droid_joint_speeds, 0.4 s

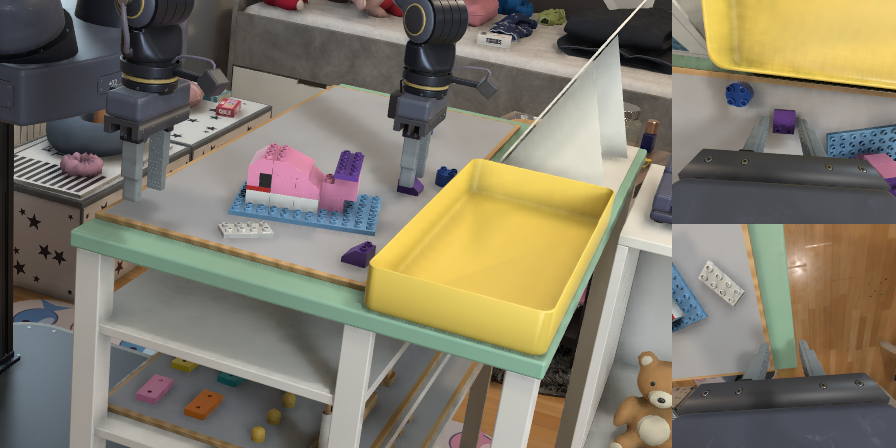R joints 1 32 -27 113 -10 29 -13, 391 -365 75, 1 0 -100, -4 -100 0, 42. L joints -10 74 10 55 -33 60 34, 611 12 35, 0 0 -100, 3 -100 0, 42. Torso joints 535. Base. Camera 1007 -1461 545, -30 88 -37, 92 36 12

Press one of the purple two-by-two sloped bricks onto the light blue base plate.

[0.00, 0.00, 0.00, 0.00, 0.00, 0.00, 0.00, 0.62, 0.00, 0.03, -0.01, -0.01, 0.00, -0.01, 0.00, 0.98, 0.000, 0.000, 0.000, 0.000]
